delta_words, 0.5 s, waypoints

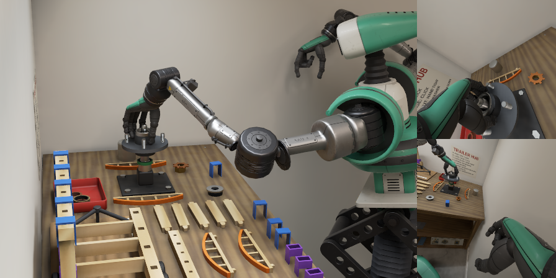R 345 416 2009, -4 97 -25, -99 -1 16, 36, tips 15 11 125, 15 82 126, 7 44 74, -10 40 66, -22 39 59. L -169 532 1644, -9 100 -2, 56 3 -83, 45, tips 17 -19 124, 24 -80 126, 3 -79 125, -13 -72 122, -27 -83 109. Base. Camera 1541, 1 31 95, 100 -2 0

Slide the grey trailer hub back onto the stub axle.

R right 2 up 1 tipnear 1 open 1t500500500i500500500m500500500r500500500l500500499 L right 2 down 38 near 1 tipaway 0 close 15t504449475i497535490m501518495r500500500l500502500 B500500500
